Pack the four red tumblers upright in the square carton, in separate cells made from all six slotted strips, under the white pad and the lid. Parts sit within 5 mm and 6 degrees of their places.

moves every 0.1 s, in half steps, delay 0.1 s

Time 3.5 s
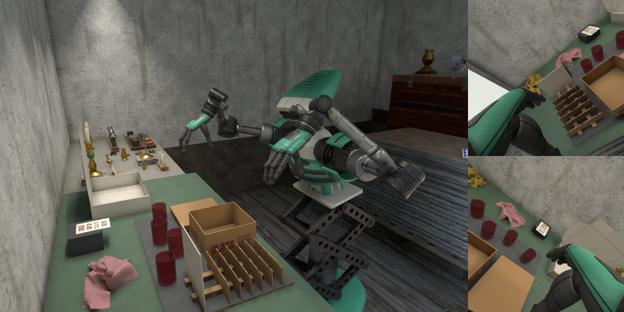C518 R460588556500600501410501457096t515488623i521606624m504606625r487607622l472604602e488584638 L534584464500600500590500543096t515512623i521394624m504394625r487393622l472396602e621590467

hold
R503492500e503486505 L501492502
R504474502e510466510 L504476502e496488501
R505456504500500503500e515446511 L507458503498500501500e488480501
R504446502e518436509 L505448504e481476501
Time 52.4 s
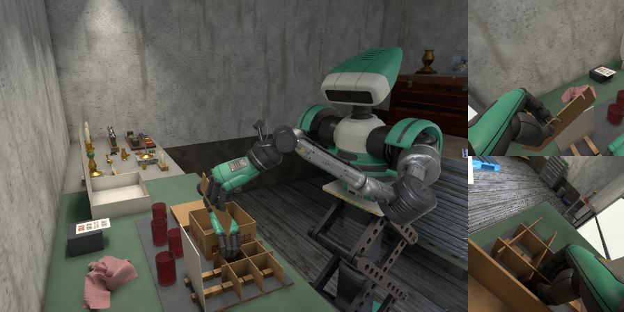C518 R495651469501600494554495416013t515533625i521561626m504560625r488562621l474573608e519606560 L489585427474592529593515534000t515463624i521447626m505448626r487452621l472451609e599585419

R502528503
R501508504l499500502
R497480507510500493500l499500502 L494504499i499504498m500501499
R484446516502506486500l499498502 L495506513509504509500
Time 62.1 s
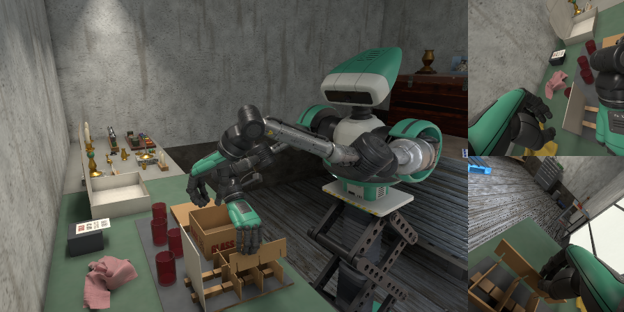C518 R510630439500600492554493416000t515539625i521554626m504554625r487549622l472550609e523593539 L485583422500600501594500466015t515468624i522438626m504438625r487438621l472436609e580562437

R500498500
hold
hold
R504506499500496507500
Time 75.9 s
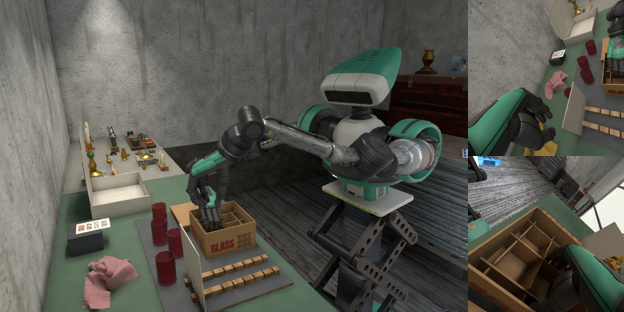C518 R477649511501600499548499412076t515501624i521592625m504591625r487591622l472589609e517601592 L485584423500600501594500466015t515468624i522438626m504438625r487438621l472436609e581563436

R500442497 L521558537499486498500
R498424497500502500500t500501500r500501500l500504499 L525570546500482500500
R487424485500508500500l500505499 L527576552501478502500
R473438468500518500500 L526576555501478502500
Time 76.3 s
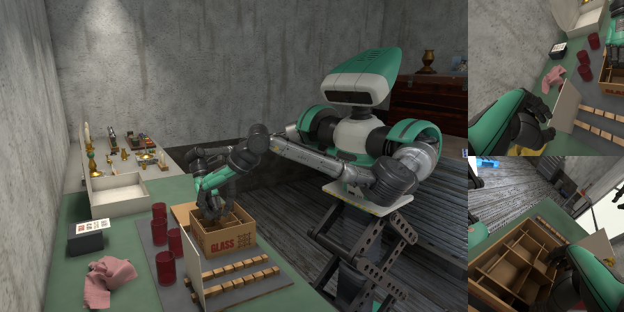C518 R476636510501600499547499412076t515501624i521592625m504591625r487591622l472591608e516598592 L489597431501600500598499478015t515468624i522438626m504438626r487438621l472436609e589575426

R451460447502532499500t500501500 L525578553500480500500
R434478429502544499500i500499500 L524578552502480499500
R425486421500548500500 L524576552502480499500
R428486421501548502500 L524574549500480500500e521530492
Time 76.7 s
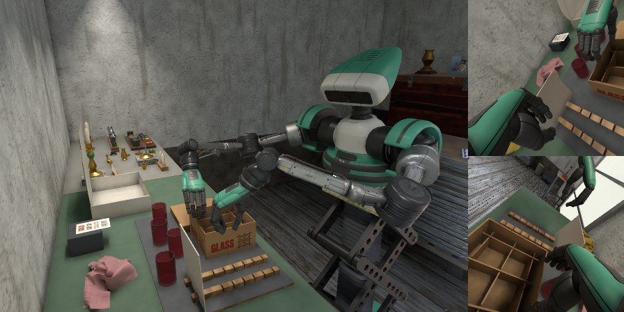C518 R465628498501600500523499403075t515502624i521592625m504591625r487592622l472592608e513594581 L495613442501600500600499494015t515468624i522438626m504438626r487438621l472436609e598586421

R440488435501540502500 L521562541500484500500
R456492450500530503500 L516544530500488500500
R474496474500518503500 L508524519
R490500492 L503508508500498500500
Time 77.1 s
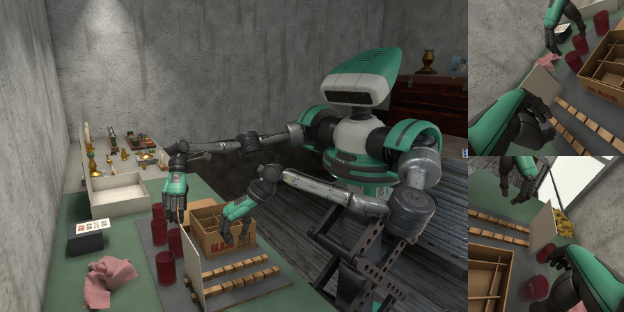C518 R453626485501600500497500400075t515502624i521591625m504591625r487592622l472592608e512588565 L499625450500600500600500505015t515468624i522438626m504438625r487438621l472436609e601592420

hold
hold
hold
hold
Lt500502500i500498500
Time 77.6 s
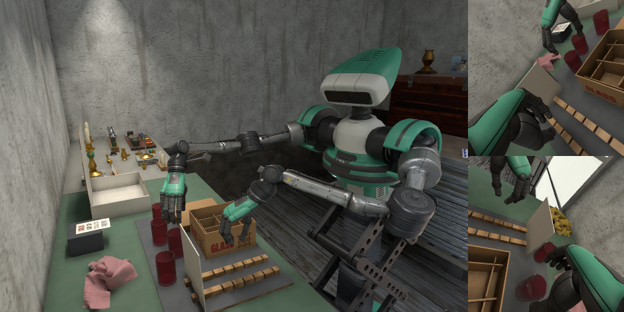C518 R452626485501600500495500400075t515502624i521591625m504591625r487592622l472592608e512587564 L499626451500600500600500505015t515468624i522438626m504438626r487438621l472436609e601592420

Lt499511502i500487502m500493501r500504498l501501499
Lt499526502i501474502m500478503r502517484l504512494
Lt500535500i502463499m501467502r502522466l506522479
Lt501533497i502472497m502468500r502516455l506523461
